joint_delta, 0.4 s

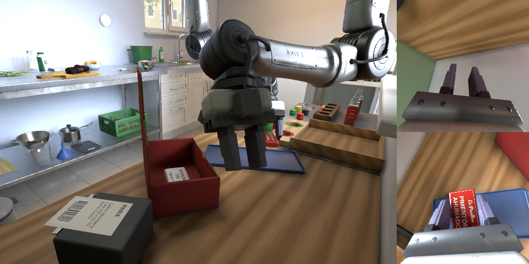R joints -20 9 -75 86 -63 -49 -108, 69 100 102, 61 37 -70, 52 -86 0, 54. L joints 2 9 -28 98 -23 -91 -100, 424 194 188, 32 42 -85, -80 60 0, 28. Torso joints 644. Camera 706 319 346, -75 -56 -36, -61 79 3

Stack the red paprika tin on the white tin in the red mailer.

R606615509638719547338494 L500500500499500501500500
